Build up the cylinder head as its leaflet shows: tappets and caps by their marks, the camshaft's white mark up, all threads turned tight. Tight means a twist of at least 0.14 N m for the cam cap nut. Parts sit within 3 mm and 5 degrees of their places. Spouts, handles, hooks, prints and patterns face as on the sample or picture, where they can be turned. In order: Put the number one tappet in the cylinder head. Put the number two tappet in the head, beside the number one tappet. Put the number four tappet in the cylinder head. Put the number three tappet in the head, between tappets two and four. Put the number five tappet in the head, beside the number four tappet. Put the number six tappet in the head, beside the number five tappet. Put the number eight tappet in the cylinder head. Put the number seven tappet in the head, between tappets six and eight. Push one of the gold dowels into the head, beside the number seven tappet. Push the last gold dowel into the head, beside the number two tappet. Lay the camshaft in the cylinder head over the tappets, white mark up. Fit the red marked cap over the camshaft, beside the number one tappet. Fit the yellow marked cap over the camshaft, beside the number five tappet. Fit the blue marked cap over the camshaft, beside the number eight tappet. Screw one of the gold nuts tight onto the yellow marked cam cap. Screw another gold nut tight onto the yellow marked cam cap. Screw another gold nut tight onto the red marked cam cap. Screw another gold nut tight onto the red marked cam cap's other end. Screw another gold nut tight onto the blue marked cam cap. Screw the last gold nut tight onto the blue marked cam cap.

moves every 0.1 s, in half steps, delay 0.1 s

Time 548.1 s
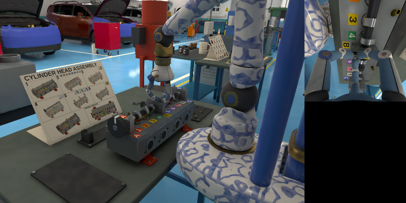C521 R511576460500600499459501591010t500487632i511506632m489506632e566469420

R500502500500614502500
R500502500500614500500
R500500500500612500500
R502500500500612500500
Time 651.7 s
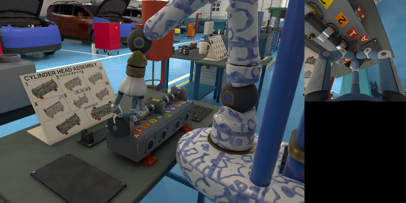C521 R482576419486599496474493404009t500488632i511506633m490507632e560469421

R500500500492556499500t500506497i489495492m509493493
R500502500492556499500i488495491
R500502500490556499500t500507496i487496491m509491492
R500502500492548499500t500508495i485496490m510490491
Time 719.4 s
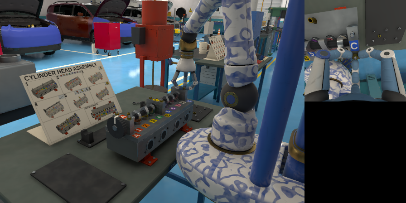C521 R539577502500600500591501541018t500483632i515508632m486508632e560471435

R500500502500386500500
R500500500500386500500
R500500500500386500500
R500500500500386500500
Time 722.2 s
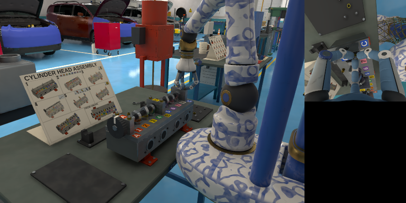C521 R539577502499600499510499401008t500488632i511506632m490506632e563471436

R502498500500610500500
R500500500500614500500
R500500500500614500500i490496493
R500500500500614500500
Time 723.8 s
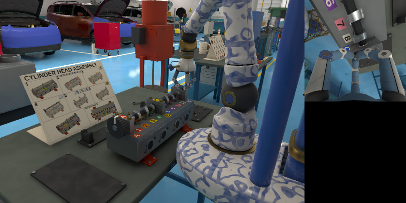C521 R540577502500600499505501600008t500488632i511506632m490506632e561471435

R500500500500612500500
R500500500500614500500
R500500500500614500500
R500500500500614500500
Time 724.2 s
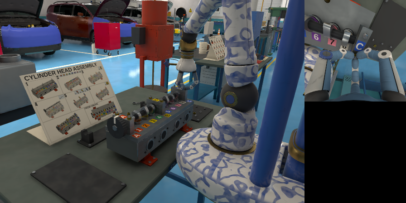C521 R540577502499600499577501563008t500488632i511506632m490506632e560471435

R500500500500614500500
R500500500500612500500
R500500500500614500500
R500498500500614500500
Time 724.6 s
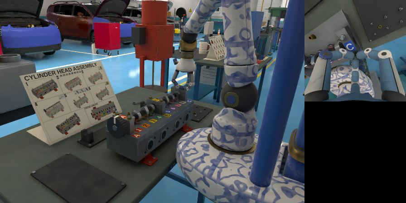C521 R540577502499600500599501485008t500488632i511506632m490506632e560471435

R500498500498612500500
R500500500498608500500t500505497i492497495m506495495
R500500500500576498500t500502499i497499499m502498499
Rt500499500i501500500m500501500
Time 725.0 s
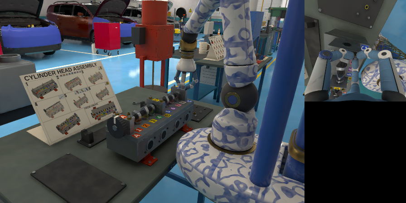C521 R539577502499600499559500419008t500488632i511506632m490506632e559471435

R500500500500470500500t500499500i501501500m499501500
R500500500500416500500t500498499i501501499m499501499
R500500500500392500500t500498499i502501499m498501499
R500498500500386500500t500497500i503501500m498501500
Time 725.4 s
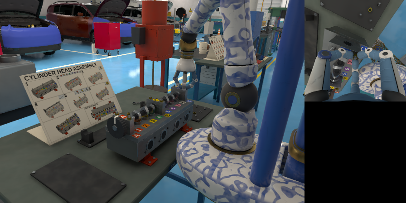C521 R539577502500600499582500442013t500486632i513507632m488507632e559471435

R500498500500386502500m498501500
R502500502500386502500i501500500
R500500500500386500500
R500500500500386500500
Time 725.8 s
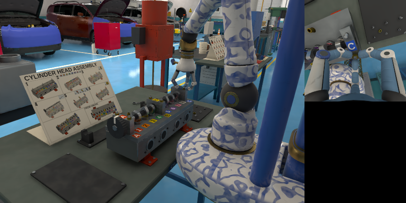C521 R540577502499600499598501521018t500483632i515508632m486508632e560471435

R500500500500386500500i500501500
R500500500500388500500
R500500500500388500500i500501501
R500498500500388500500
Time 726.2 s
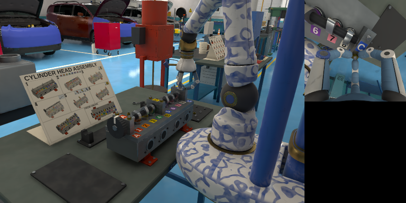C521 R539577502500600500550500587018t500483632i515509632m486508632e560471435

R500498500500386500500
R500500500500386500500
R500500500500386500500
R500500500500386500500
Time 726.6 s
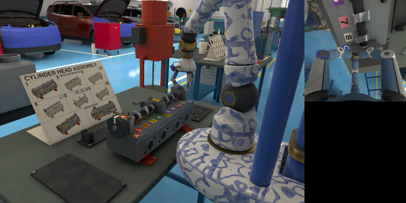C521 R539577502500600500469500595018t500483632i515509633m486508632e561471435

R500500500500388500500
R500500500500388500500
R500498500500386500500
R500498500500386500500
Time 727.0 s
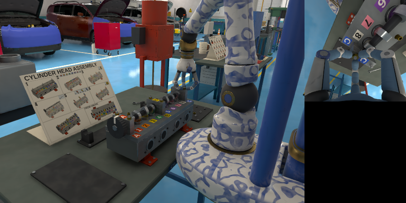C521 R539577502499600500409499541018t500483632i515509633m486508632e562471436

R500500500500386500500
R500500500500386500500
R500500500500386500500
R500500500500386500500
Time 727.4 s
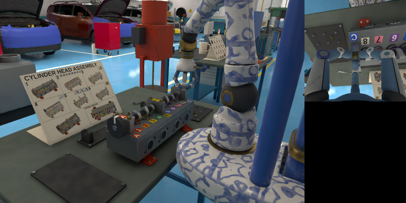C521 R539577502499600500409499459018t500483632i515509633m486508632e562471436

R500500500500388500500
R500500500500386500500
R502500500502386500500
R500500500502394500500t500503500i497498500m502499500
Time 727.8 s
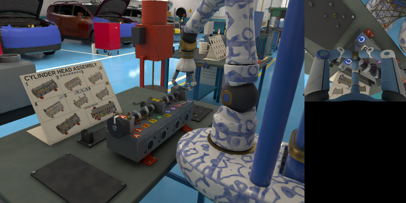C521 R539577502499600499469499405018t500483632i515509633m486508632e563471436

R500498500500426500500t500505500i496497500m504498500
R500498500500460500500i496497500
R500500500500484500500t500499500i498499500m504498500
R500500500t500501498i497498497m502499498
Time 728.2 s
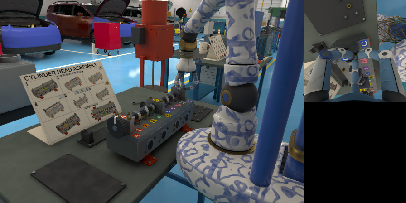C521 R539577502499600500515500401012t500487633i512507634m488507633e563471436

Rt500505496i493496494m506497495
Rt500508495i490494492m509495492
R500500500500508500500i490494492m510495493
R500500500500546500500i490494493
R502500500500588500500
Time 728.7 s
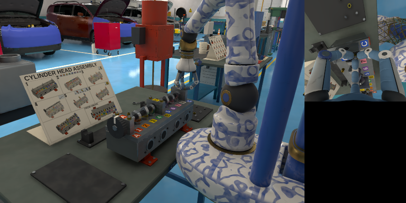C521 R539577502499600500514500401010t500487631i511507632m489506632e563471436

R502500500500610500500
R500500500500612500500
R500500500500614500500
R500500500500614500500
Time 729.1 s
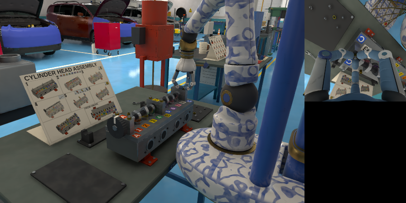C521 R539577502499600500445500417010t500487631i511507632m489506632e563471436

R500500500500614500500
R500500500500612500500
R500500500500614500500
R500500500500614500500
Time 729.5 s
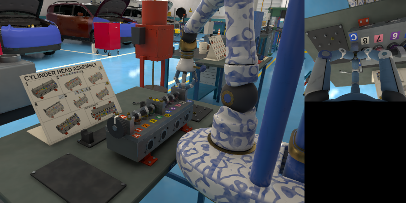C521 R540577502500600500401500485010t500487631i512506632m489507632e562471436

R500500500500614502500
R500500500500612502500
R500500500500612500500
R500500500498614500500
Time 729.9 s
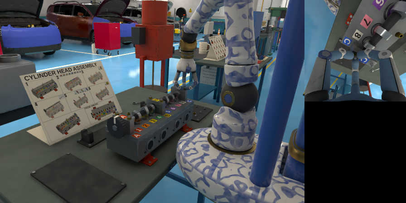C521 R540577502500600500422500563010t500487631i512506632m489507632e562471435

R500500500500614500500m509494493
R500500500500612500500
R500500500500612500500
R500500500500614500500
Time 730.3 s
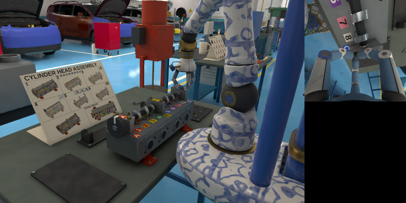C521 R540577502500600499495501600010t500487631i512506632m489507632e561471436

R500500500500614500500
R500500500500614500500
R500500500500614500500
R500500500500614500500
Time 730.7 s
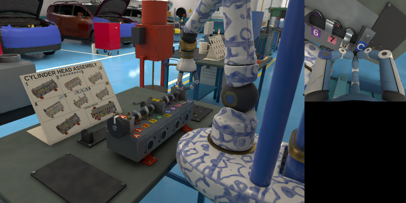C521 R540577502499600499570501571010t500487631i512506632m489506632e560471435

R500500500500614500500
R500500500500612498500
R500500500500614498500
R500500500500614500500
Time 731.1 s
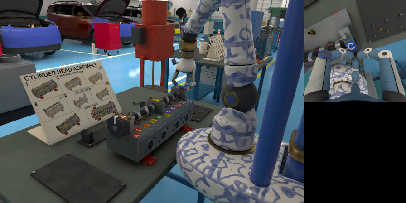C521 R540577502499600499600501496010t500487631i512506632m489506632e559471435

R500500500500614500500
R500500500500606500500t500505498i492496495m507495495
R500500500500574500500t500502499i497499498m502498498
R500500500500532500500t500499500i501500500m500501500
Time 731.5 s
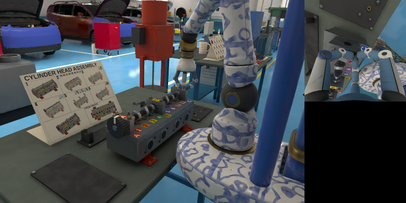C521 R539577502499600499565500424010t500487632i512506632m489506632e559471435

R500500500500470500500i501501500m499501500
R500500500500418500500t500498500i502501500m498501500
R500500500500392500500t500498500m498501500
R500500500500386500500t500498500
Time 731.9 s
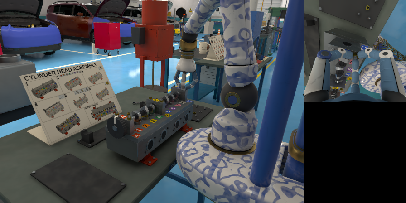C521 R539577502499600499575500434013t500486632i513507632m488507632e559471435

R500498500500388500500i501501500m498501500
R500498502500388500500t500499500
R500500502500388500500m499501501
R500500500500388500500t500499501
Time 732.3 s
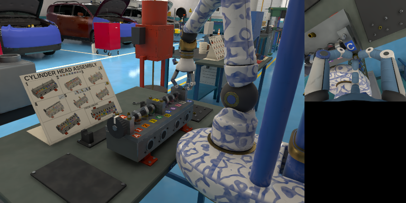C521 R539577502500600499599500511017t500484632i514508632m486508632e559471435

R500500500500388502500
R500500500500386502500
R500500500500388500500
R500500500500386500500
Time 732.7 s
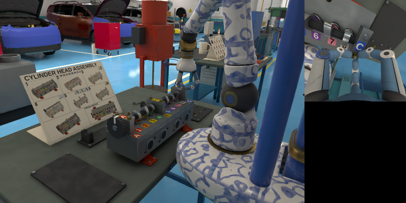C521 R539577502499600499560501580018t500483633i514508632m485509633e560471435

R500498500500386500500
R500498500500388500500
R500500500500388500500
R500500500500388500500
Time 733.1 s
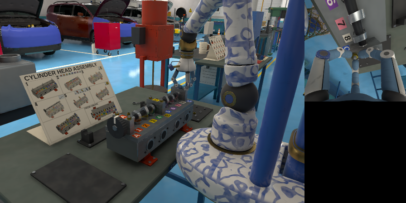C521 R539577502500600500481500598018t500483633i515508632m485509633e561471435

R502500500500386500500
R500500500500386500500
R500500500500388500500
R500500500500388500500
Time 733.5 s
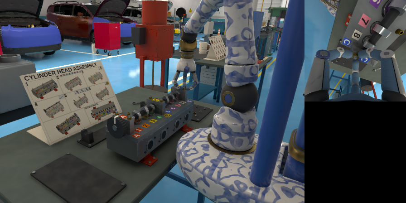C521 R540577502500600500415500552018t500483633i515508632m485509633e562471436

R500498500500388500500
R500498500500394500500t500503500i498499500m502498500
R500500500500426500500t500505500i496498500m504497500
R500500500500460500500t500505500m504497500
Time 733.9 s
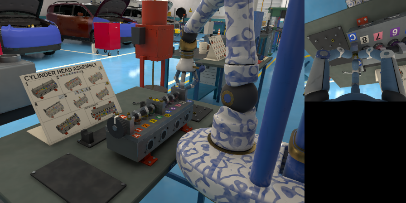C521 R540577502499600500403499474018t500483633i514508632m486509633e562471436

Rt500505500i496498500m505497500
R500500500500496500500t500500499i499499499m501499499
Rt500503497i495497496m505497496
Rt500506495i492495493m508495493
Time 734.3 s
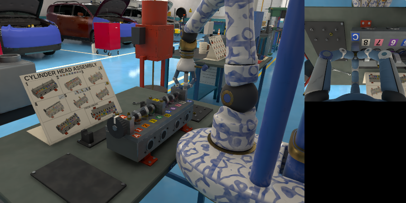C521 R540577502499600500410499457010t500487633i512507633m489506634e563471436

R500500500500504500500t500510493i487492489m513493489
R500500500500516500500t500516488i479488481m521488481
R500498500500532500500t500521482i474484471m527485470
R500498500500556500500
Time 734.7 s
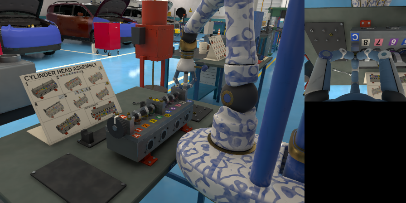C521 R540577502499600500408499462008t500488632i510507632m489505632e562471436

R500500500500576500500t500521481
R500500500500588500500
R500500500500592500500m528486469
R500500500500586500500
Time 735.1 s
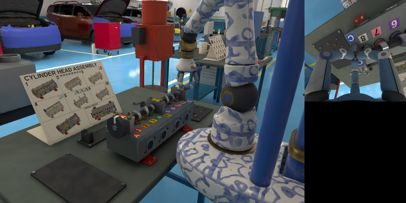C521 R540577502499600500401499512008t500489632i510507632m489505632e562471436

R500500500500578500500
R500498500500570500500
R500498500500562500500
R500498500500556500500
